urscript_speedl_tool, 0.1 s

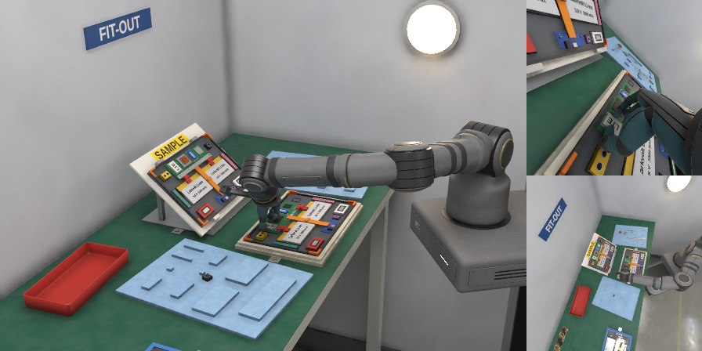R -9 748 1372, -7 100 3, 43 0 90, 10, tips 15 23 90, 15 54 90, 6 37 53. Base. Camera 764, -1 41 91, 100 3 0

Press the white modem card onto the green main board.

speedl(in_tool([0.007, -0.001, -0.041, 0.00, 0.00, 0.00]), a=5)
rq_move(255)
set_thumb([0.000, 0.000, 0.000])
set_index([0.000, 0.000, 0.000])
set_middle([0.000, 0.000, 0.000])
set_base([0.000, 0.000, 0.00])
